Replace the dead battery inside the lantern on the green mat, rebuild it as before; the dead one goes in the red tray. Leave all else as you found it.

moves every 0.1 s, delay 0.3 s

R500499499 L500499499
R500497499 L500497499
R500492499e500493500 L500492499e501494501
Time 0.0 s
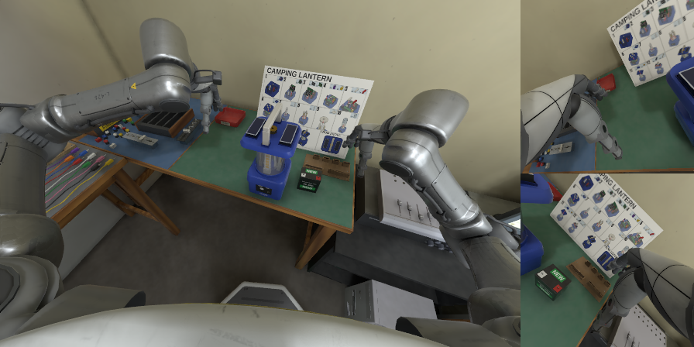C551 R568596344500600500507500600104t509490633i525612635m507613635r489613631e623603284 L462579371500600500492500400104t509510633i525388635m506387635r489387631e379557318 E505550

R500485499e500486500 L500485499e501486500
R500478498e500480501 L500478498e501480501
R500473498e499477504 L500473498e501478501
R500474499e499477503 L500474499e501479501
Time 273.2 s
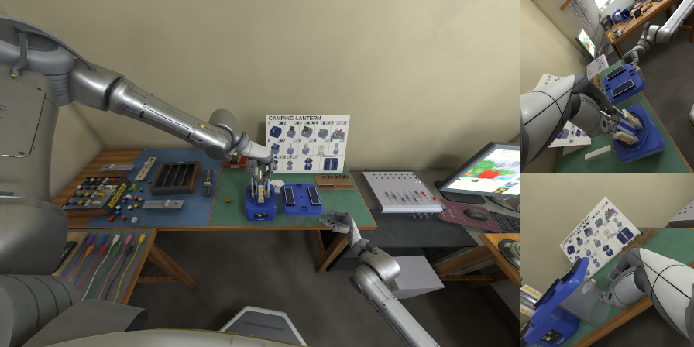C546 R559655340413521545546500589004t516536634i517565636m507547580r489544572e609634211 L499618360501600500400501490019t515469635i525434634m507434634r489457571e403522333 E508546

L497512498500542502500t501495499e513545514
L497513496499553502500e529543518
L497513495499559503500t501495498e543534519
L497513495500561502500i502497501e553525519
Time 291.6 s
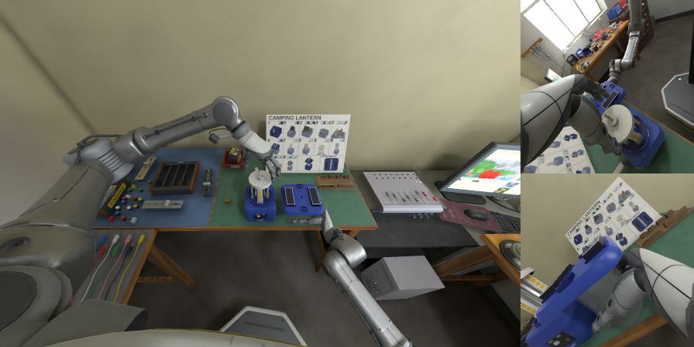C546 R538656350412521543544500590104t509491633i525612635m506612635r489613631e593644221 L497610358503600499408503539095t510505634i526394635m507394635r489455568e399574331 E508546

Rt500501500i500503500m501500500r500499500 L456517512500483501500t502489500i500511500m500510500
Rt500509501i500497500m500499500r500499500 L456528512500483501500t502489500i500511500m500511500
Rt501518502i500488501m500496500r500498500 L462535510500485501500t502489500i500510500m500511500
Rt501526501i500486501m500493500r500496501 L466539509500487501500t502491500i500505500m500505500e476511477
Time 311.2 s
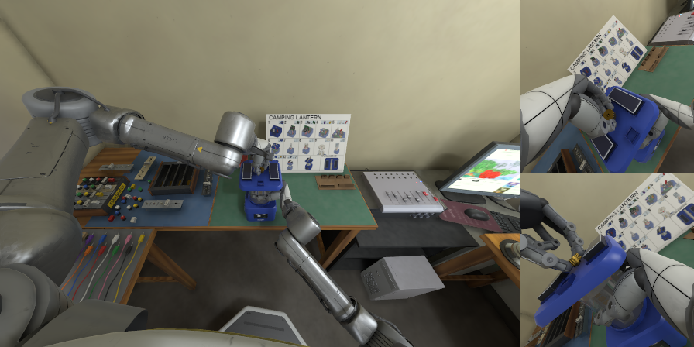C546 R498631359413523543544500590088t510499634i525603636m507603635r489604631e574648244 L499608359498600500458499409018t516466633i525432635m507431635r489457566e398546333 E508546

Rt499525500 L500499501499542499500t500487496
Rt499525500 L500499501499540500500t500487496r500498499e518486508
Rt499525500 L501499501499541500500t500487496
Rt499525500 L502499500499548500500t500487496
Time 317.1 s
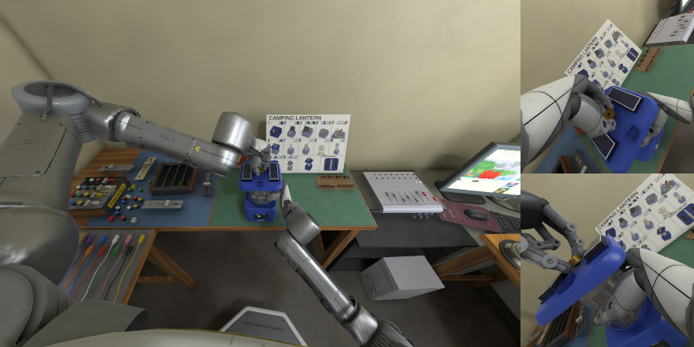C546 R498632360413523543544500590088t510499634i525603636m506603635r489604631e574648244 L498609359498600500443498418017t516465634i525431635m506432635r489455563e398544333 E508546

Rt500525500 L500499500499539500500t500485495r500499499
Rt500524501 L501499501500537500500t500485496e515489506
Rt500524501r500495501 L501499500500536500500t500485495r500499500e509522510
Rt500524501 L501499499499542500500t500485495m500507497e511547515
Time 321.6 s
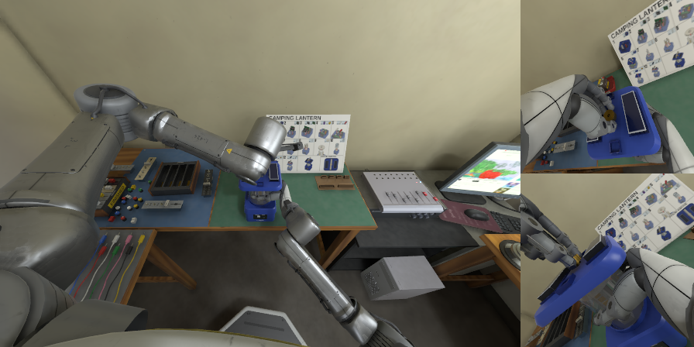C546 R498632359413523543544500590088t510499634i525603636m507603635r490604631e573648244 L498609359500600500527500404021t516468634i526431636m507431636r489456572e417548341 E508546

Rt501524501 L498499499500546500500t501486496r500500497e454494484
Rt501524501 L498499499500555500500t501486496r500500497
Rt501524501r500495501 L499500498500560500500t501485495m500507497r500499497
Rt501524501 L499500499500560499500t501485495i498508497r500499497e463484479
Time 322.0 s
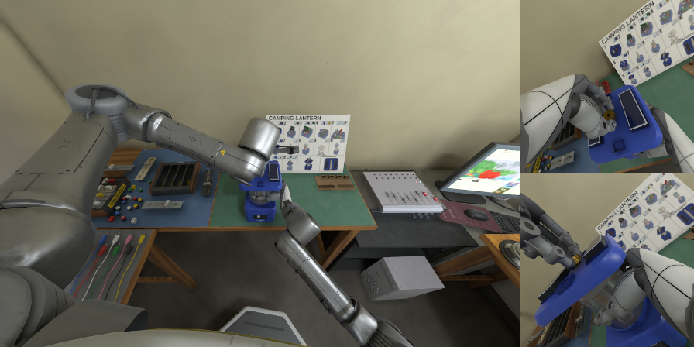C546 R498632359413523543544501590088t510499634i525603636m507603635r489604631e574648244 L498609359500600500514500401018t516466633i526433635m507432635r489456568e411547339 E508546

Rt501524501 L499499500499555499500t501485496r500499497
Rt501524501r500496500 L499499500499548499500t500486496r500499497
Rt501524501 L499500500499543499500t500486496
Rt501524501 L499499501499540499500t500486496r500499498e512476502
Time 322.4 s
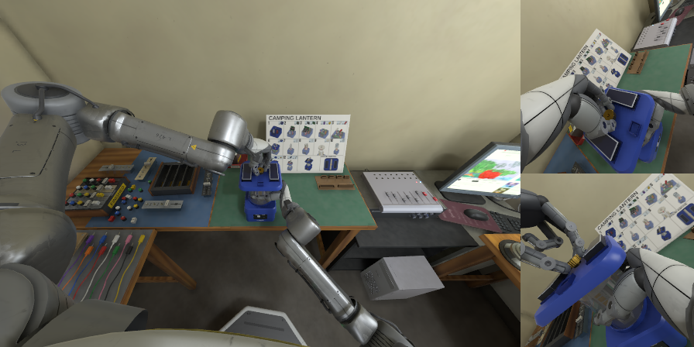C546 R498632360413523543544500590088t510499634i525603636m506603635r489604631e574648244 L498609359498600500431499427017t516466633i526433635m506433635r489455564e394542331 E508546

Rt501524501 L500499501500537499500t500486496r500499499e511500506
Rt501524501 L500499501500538500500t500486496
Rt501524501r500495501 L500500500499545501500t500486496
Rt501524501 L501499500499553501500t500486496
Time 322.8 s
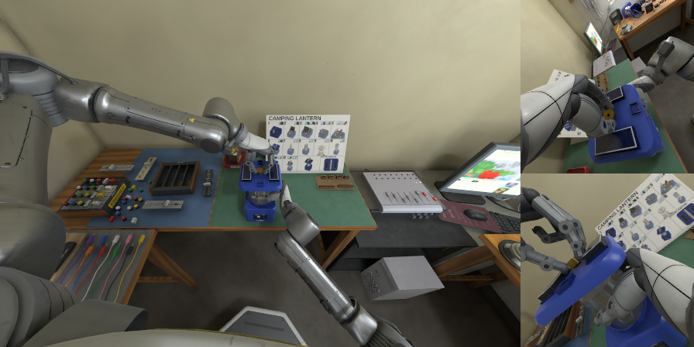C546 R498632360413523543544500590088t510499634i525603636m506603635r489604631e574648244 L498609359499600500403499477017t516466633i526432635m506432635r489454561e394531329 E508546

Rt501524501 L502499499499558500500t500486496
Rt501524501r500496500 L503499499499560500500t500486496
Rt501524501 L503499499499560501500t500486496e559514520
Rt501524501 L503499499499560501500t500486496
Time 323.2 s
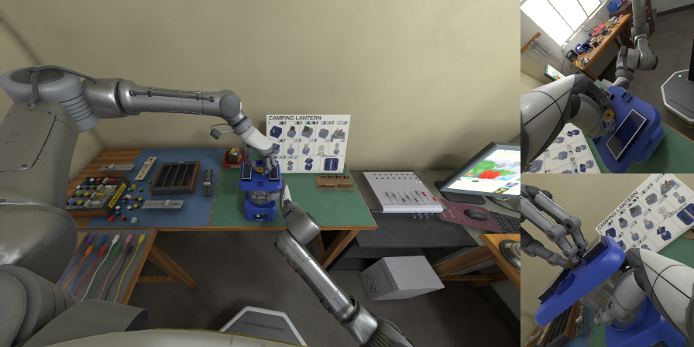C546 R498632360413523543544500590088t510499634i525603636m506603635r489604631e574648244 L498609360499600501407499536017t516466634i526432635m506432635r489454560e402539335 E508546

Rt501524501 L503499498499556502500t499486496e555504511
Rt501524501 L502499498500549502500t499488496i499507498m500506498e547498508
Rt501524501 L502498498500532501500t500495499i500503499m500503499
Rt501524501 L502497498500514501500t500501500i500499500m500499500
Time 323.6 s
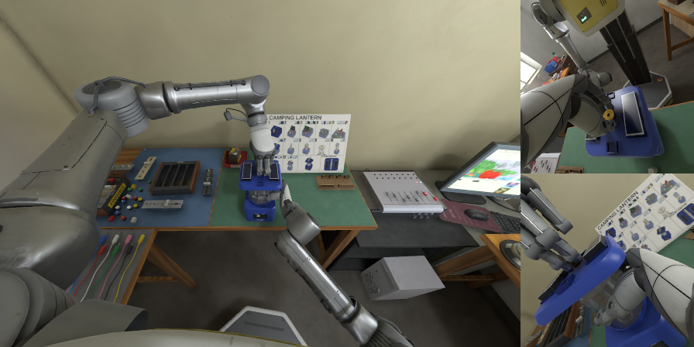C546 R498631359413523543545500590088t510499634i525603636m506603635r489604631e574648244 L498608360501600501476500597017t516466634i526432635m506432635r489454560e422546342 E508546

Rt501524501
Rt501524501 Li499499500m500499500
Rt501524501 Lt500501500m500499500
Rt501524501 Lt500502500i500498500m500498500
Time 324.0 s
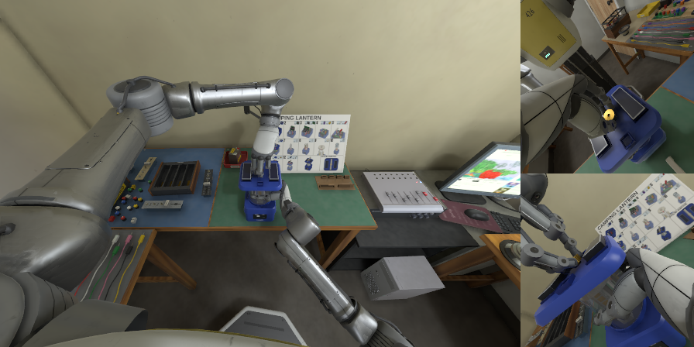C546 R498632359413523543544500590088t510499634i525603636m506603635r489604631e574648244 L498608359500600500524500597019t516467634i526431635m506432635r489454560e433546343 E508546

Rt501524501r500495501 L500499499500499500500m500498500
Rt501524501 L500497498500486500500e493496499
Rt501524501 L500495496500470500500i500499500m500499500r500502504
Rt501524501r500496500 L499495497501455500500t500501500m500499500r500501506e464494494
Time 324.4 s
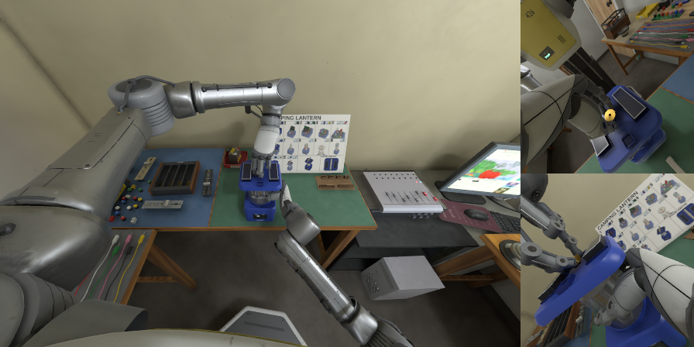C546 R498632359413523543544500590088t510499634i525603636m506603635r489604631e574648244 L499608359500600500524500597023t515469634i525430635m506430635r489454560e434545344 E508546

Rt501524501 L498497498500445499500r500501506e455494492
Rt501524501 L498498499500440499500r500501505
Rt501524501 L499499499500440499500e448489483
Rt501524501i499488502 L500499499500441499500
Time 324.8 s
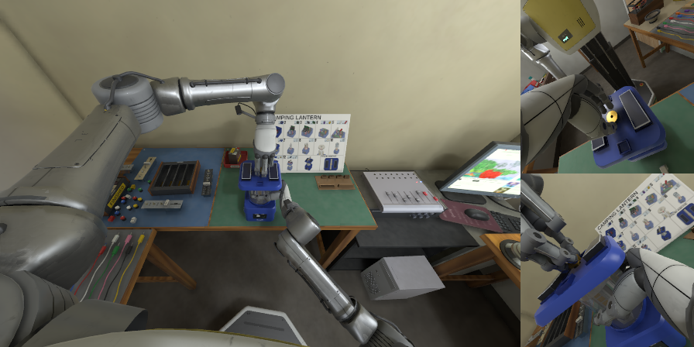C546 R498631359413523543544501590088t510499634i525603636m506603635r489604631e574648244 L499607359499600501486499599026t515470634i526428635m506428635r489455564e426543342 E508546

Rt501524501 L500499499501442499500r500500501e460473479
Rt501524500 L500499498501448498500r500500502
Rt501524500i499488501 L500498498501457498500m500499500e484465484
Rt501524500 L500498498501464498500
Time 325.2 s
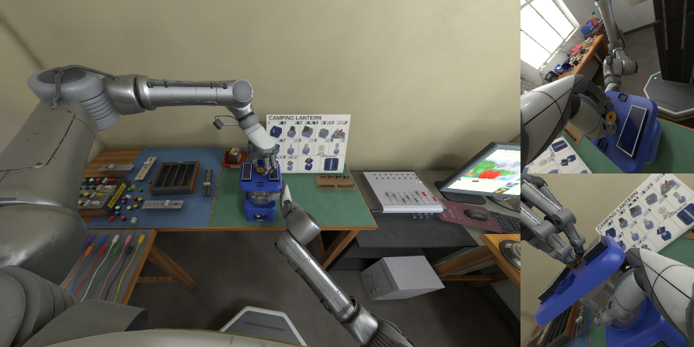C546 R498632359413523543544500590088t510499634i525603636m506603635r489604631e574648244 L499607359498600500416498555027t515471634i526428635m506428635r489456569e406538336 E508546

Rt501524501 L501499497501466499500e491493493
Rt501524501 L502500496500464499500e483530498
Rt501524501r500495501 L501500497500461499500r500501501e480555501
Rt501524500 L499499499501457499500e491556504
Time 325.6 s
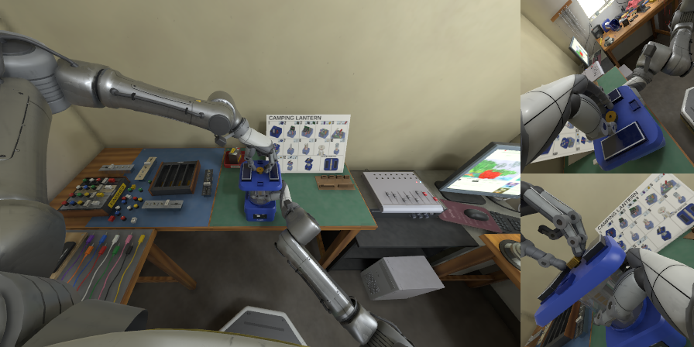C546 R498632360413523543544500590088t510499634i525603636m506603635r489604631e574648244 L498607359499600500400499493027t515471634i526428635m506427635r489456571e398524329 E508546

Rt501524500 L500499500502450499500
Rt501524501r500496500 L502499499502443500500
Rt501524501 L503500499501440500500e541515523
Rt501524501e500500502 L502500499501442500500t500499500i500503500m500502500
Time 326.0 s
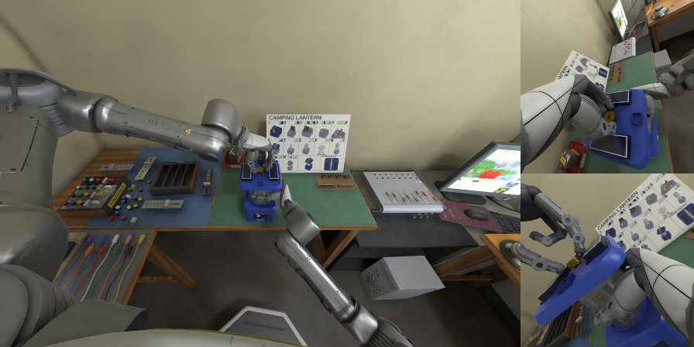C546 R498631360413523543544500590088t510499634i525602636m506603635r489603631e575648244 L498607359499600499419498441027t515471634i526428635m506427635r489457571e392540329 E508546

Rt501525501 L501502499502447501500t501496500i500505500m500504500
Rt501525501 L501504498501457502500i500505500m500504500e545501516
Rt501524501m499493500 L501502498501476502500m501504500e528493509
Rt501525501i499489501 L500500498t499500500m500501500
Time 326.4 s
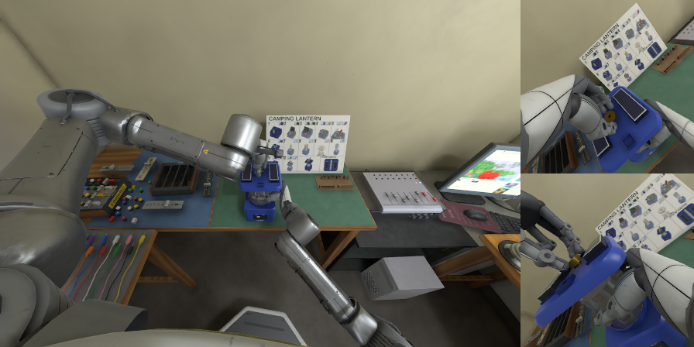C546 R498632360413523543544500590088t510498634i525602636m506603635r489603631e574648244 L498608359501600499489499401027t515471634i526428635m506427635r489457572e406548337 E508546

Rt501525501 L499500498500499501500t500494498i499504498m500504498r500499498
Rt501525501 L499499498500504500500t501487496i499507497m500507497r501500497
Rt501524500 L500500498500520500500t501485496i498508498m500508497r500500497
Rt501525500 L499499499500537500500t501486496i498508498r500500497
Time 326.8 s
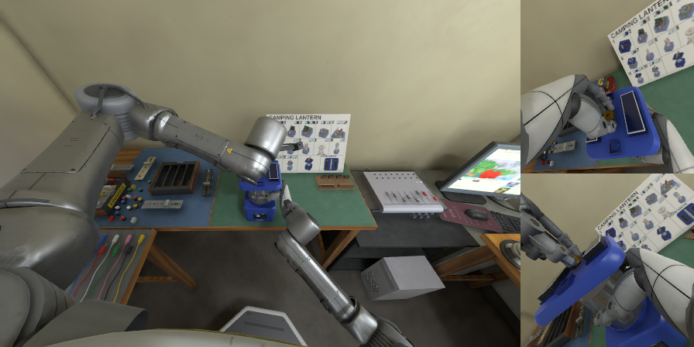C546 R498631359413523543544500590088t510498634i525602636m506603635r489603631e574648244 L498608359500600500527500404021t516468634i526432636m507430636r489457572e417547341 E508546

Rt501525500 L498499499500550500500t501487496r500500497e452493482
Rt501524501 L498500499500557500500t501487496r500500497
Rt501524501 L498500499500560500500t501486496r500499497
Rt501524501m500493500 L498500500500559499500t500486496r500499497
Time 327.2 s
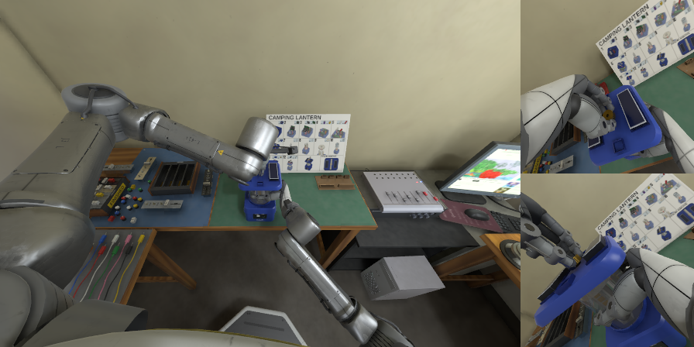C546 R498631359413523543544500590088t510499634i525602636m506603635r489603631e574648244 L498608359500600500501500400017t516466633i525433635m507431635r489457568e410547338 E508546

Rt501524501 L499499500500553499500t500487496r500499497
Rt501524501 L499499500499546499500t500486496r500499497
Rt501524501 L499500501499542499500t500486496
Rt501524501 L500499502500540499500t500486496i499507498r500499498
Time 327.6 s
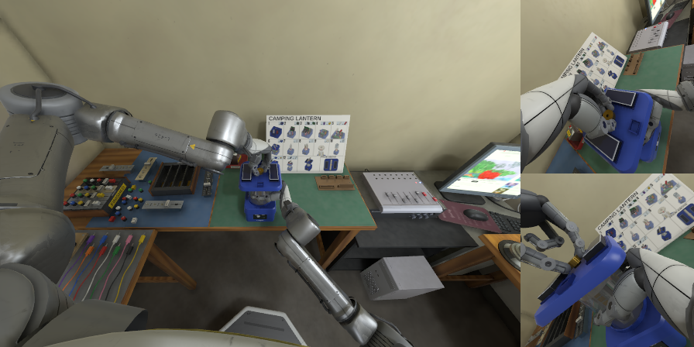C546 R498632360413523543544500590088t510499634i524602636m506603635r489604631e574648244 L498609359499600500427499432017t516466633i525433635m507431635r489456564e393543330 E508546

Rt501524500 L500499502500538500500t500487496r500499499e514503508
Rt500524500 L501500501500540500500t500486496r500499499
Rt500524501 L501500500499547500500t500486496
Rt500524501 L501499501499554500500t500486496
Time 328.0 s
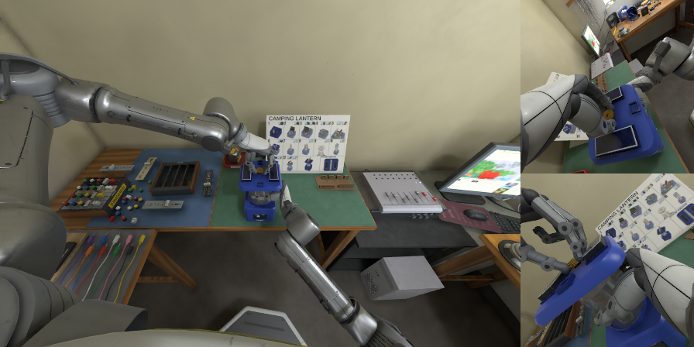C546 R498632360413523543544500590088t510499634i524602636m506603635r489604631e574648244 L498609359499600500401499487017t516466633i525433635m507431635r489455561e395531330 E508546

Rt500524501 L502499500499559500500t500487496e547526523
Rt500524501 L503499500499561500500t500487496
Rt500524501 L503499499500561501500t500487496e558513518
Rt500524501 L503499499500559501500t500487496e559507515
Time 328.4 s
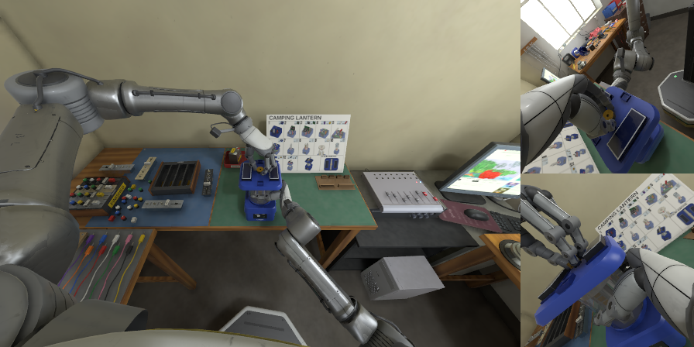C546 R498631360413523543544500590088t510499634i525602636m506603635r489604631e574648244 L498608360500600501414499550017t516466633i525433635m507431635r489454560e403541335 E508546

Rt500524500 L503499498500554501500t500486496i499507498
Rt500524500 L503499498500545501500t500490497i499505498m500505498e543497507
Rt500524500 L503498498500527501500t500497499i500501499m500501499
Rt500524501 L502497498t500501500i500499500m500499500
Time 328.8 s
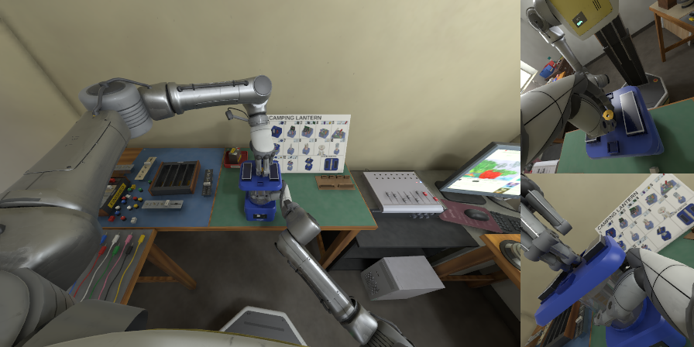C546 R498631359413523543545500590088t510499634i525602636m506603635r489604631e574648244 L498608360501600501482500598017t516466634i525434635m507431635r489454560e424546342 E508546

Rt500524501
Rt500524501 Li500499500m500499500
Rt500524501 Lt500500499m500499500
Rt500524501 Lt500502500i499498500m500498500
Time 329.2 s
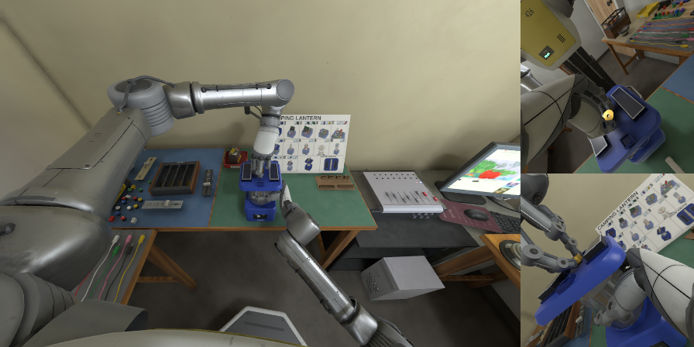C546 R498632359413523543544500590088t510499634i525602636m506603635r489604631e574648243 L498609360500600500524500597020t516467634i526433635m507430635r489454560e433545343 E508546

Rt500524501 Li499498500
Rt500524501 Lt500501500
Rt500524500i500489501 L500498498500490500500i500499500r500501501
Rt500524500 L500495496500473500500i500498500r500502505e484496499
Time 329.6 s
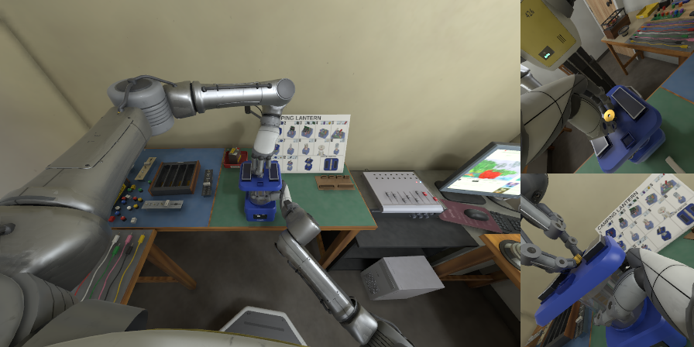C546 R498632359413523543544500590088t510499634i525602636m506603635r489604631e574648244 L498608360500600500524500597023t515469633i526431635m507429635r489454560e434545343 E508546

Rt500524500 L499495496500457500500t500501500r500501507e469494496
Rt500524501 L499497497500447499500r500501506e455494491
Rt500524501r500495501 L499499499500442499500r500501504
Rt500524501 L499499499500440499500e448490484
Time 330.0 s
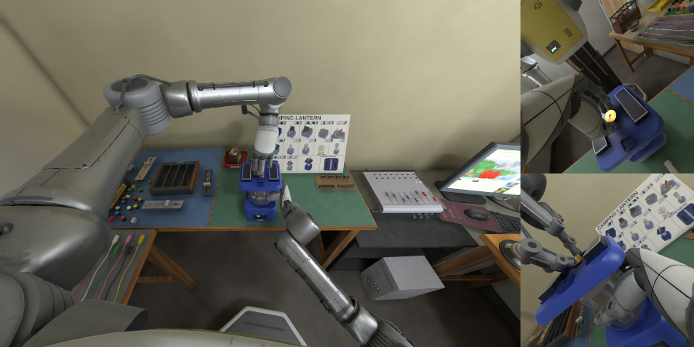C546 R498632359413523543544500590088t510499634i525602636m506603635r489604631e574648244 L498608359499600500507500600026t515470633i525429635m507428635r489455562e430544343 E508546

Rt500524501 L499499499501440499500
Rt500525501r500496500 L499498499501441499500e458473479
Rt500525501 L500499499501448498500r500500501
Rt500524501 L501499499501457498500r500500502e484468485
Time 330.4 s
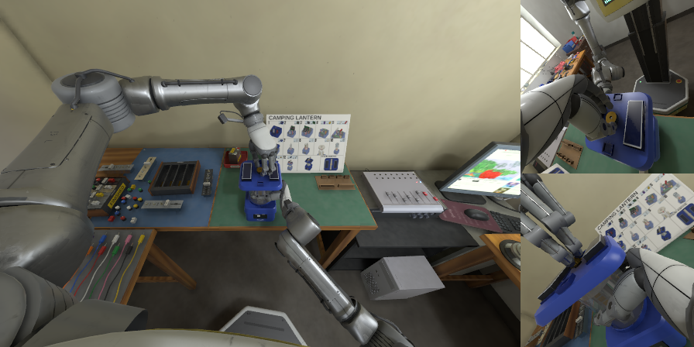C546 R498631359413523543544500590088t510499634i525602636m506603635r489603631e574648244 L499607359498600500433499574027t515471634i525427635m507428635r489456568e411540338 E508546

Rt500524501 L501499498501464498500t500500501r500500502e494467488
Rt500524500 L500499498500466499500e492483491
Rt500524500 L501499496500465499500r500500501e483521496
Rt500524501 L500500496501463499500e479551500
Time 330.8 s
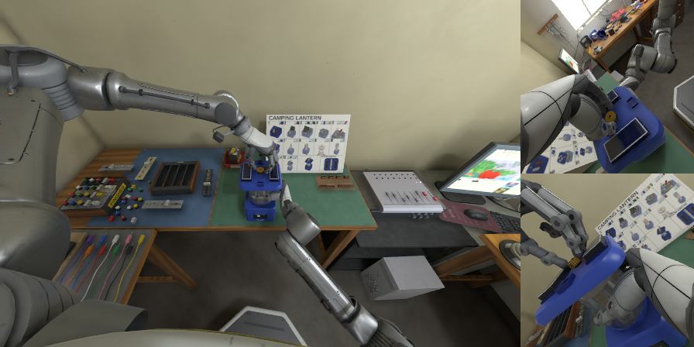C546 R498632360413523543544500590088t510499634i525602636m506603635r489604631e574648244 L499607359498600500400498508027t515471634i525427635m507428635r489456569e399528331 E508546

Rt500524501r500495501 L500500499502460499500e486557503
Rt500524501 L500499500501452500500
Rt500524501 L501499499501445500500i501500500
Rt500524501r500496500 L502499499502440500500
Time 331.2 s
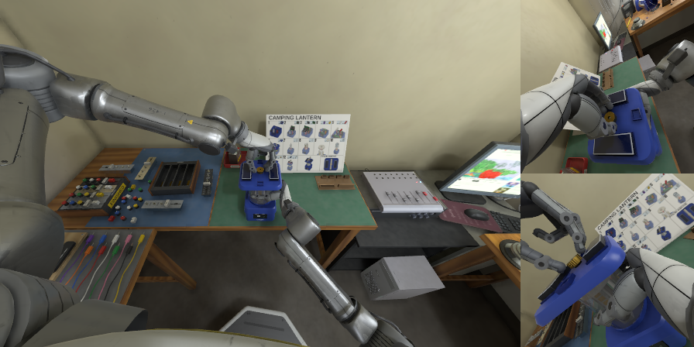C546 R498631360413523543544500590088t510499634i525602636m506603635r489604631e574648244 L499607358499600499409499459027t515471634i525427635m507428635r489456571e393532329 E508546

Rt500524501 L502501499502440500500t500498500i500501500m500501500
Rt500524501 L502503499501445501500t501495500i500504500m500504500e553510522
Rt500524501e499497501 L501504499501453502500t501495500i500504500m500505500e549501517
Rt500525501 L501502498501471502500i500504500m500504500e534496510
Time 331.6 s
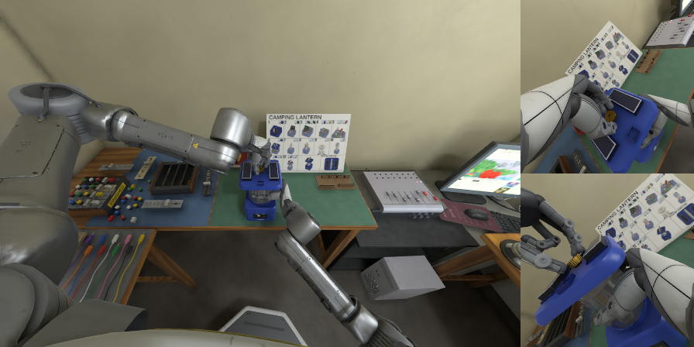C546 R498631360413523543544500590088t510499634i525602636m506603635r489604631e575648244 L499606359500600499462499407027t515471634i526427635m507428635r489456571e400545334 E508546

Rt500524501 L500501498501489502500t500496499i499500500m500501500
Rt500524500i499489501 Lt501489497i499503499m500504498r500500498
Rt500524500 L499500498500501501500t501484495i499506498m499508497r500500497
Rt500524501r500495501 L500500499500515500500t501484495i499507498r500500497
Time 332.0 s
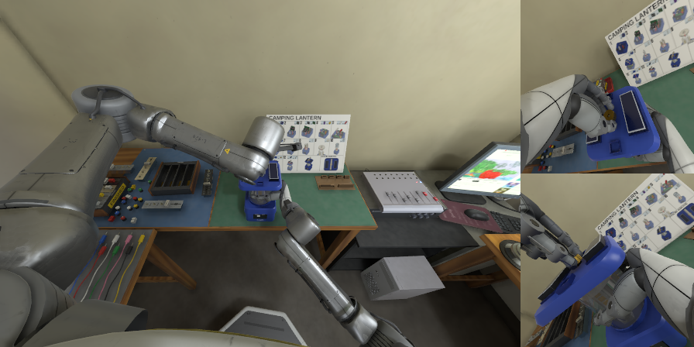C546 R498632359413523543544500590088t510499634i525602636m506603635r489604631e574648244 L499608359501600500526500403021t516467635i526431635m507430636r489456571e416548340 E508546

Rt500524501 L500499499500532500500t501484495i499508498m499510497r500500497
Rt500524501 L498499499500546500500t501484495m500509496r500500497e456493484
Rt500524501r500496500 L498500499500555500500t501484495r500500497
Rt500524501m500493500 L498499499500560500500t501484495r500499497
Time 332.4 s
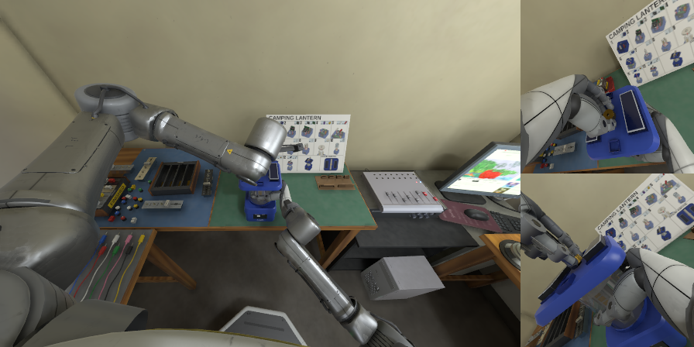C546 R498632359413523543544500590088t510499634i525602636m506603635r489604631e574648244 L499609359500600500520500402018t516465634i525432635m506430635r489456568e415547340 E508546

Rt500524501 L498499500499560499500t501484495m500508497r500499497
Rt500524501 L499499500499555499500t501484495r500499497e478477485
Rt500524501 L500499500500548499500t500484495r500499497
Rt500524501 L500500500500544499500t500484495
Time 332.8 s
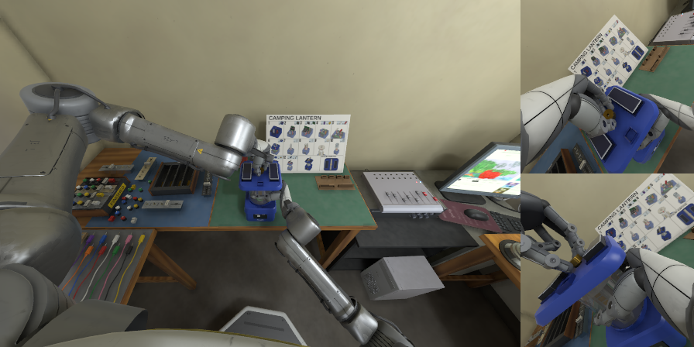C546 R498632360413523543544500590088t510499634i525602636m506603635r489604631e574648244 L499609359498600500449499414017t516465634i526432635m506431635r489456564e398544333 E508546

Rt500524501 L500499501499540499500t500484495r500499499
Rt500524501 L501499502499538499500t500484495r500499499e513499507
Rt500524501 L501499501500538500500t500485495
Rt500524500 L501499499499545500500t500484495
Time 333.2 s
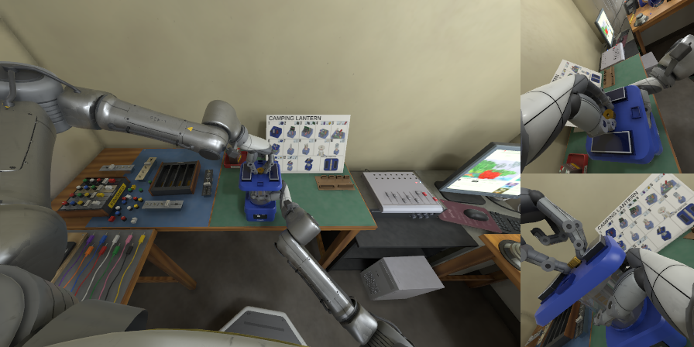C546 R498632360413523543544500590088t510499634i525602636m506603635r489604631e574648244 L498609359498600500405499470017t516465634i526432635m506431635r489455561e393533329 E508546

Rt500524500r500495501 L501499499499553500500t500485495
Rt500524501 L502499499499559500500t500485495
Rt500524501 L503499499499561500500t500485495e552522521
Rt500525501r500496500 L503499498499560500500t500485495
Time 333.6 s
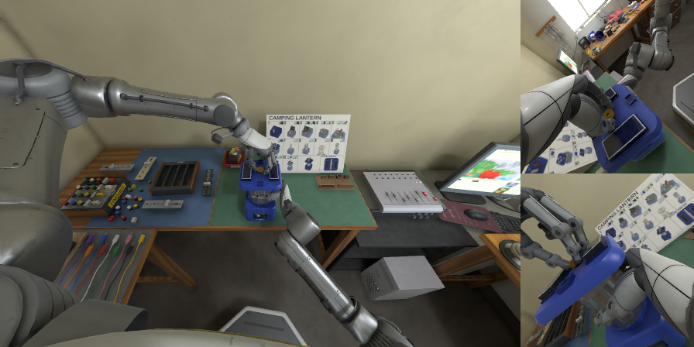C546 R498632360413523543544500590088t510499634i525602636m506603635r489604631e574648244 L498609360499600501404499526017t516465634i526432635m506431635r489454560e399536333 E508546

Rt500525501r500497500 L503499498499560501500t499485495e559508515
Rt500525501 L503499498500556501500t499484495
Rt500525501r500496501 L503499498500549501500t499486496i499506498m500506498e546498507
Rt500525501 L501498497500532501500t500494498i500503499m500502499
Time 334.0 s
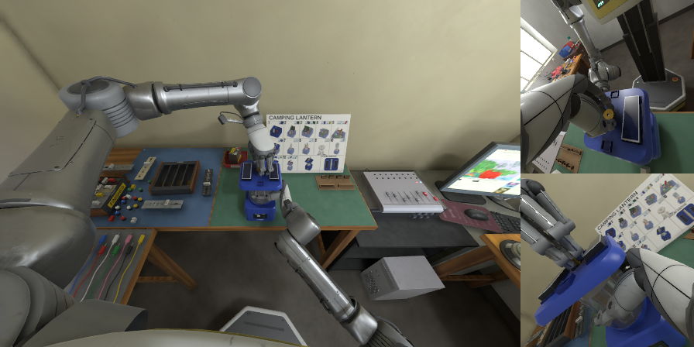C546 R498631359413523543545500589088t510498634i525602636m506603635r489603631e574648244 L498609360501600501456500590017t516465634i526432635m506432635r489454560e417546340 E508546

Rt500525501 L501497497500514501500t500501500i500501500m500499500
Rt500525501r500497500 L500497498500504501500i499500500m500498500
Rt500525500 Li500499500
Rt500524500 Lt500499500m500498500
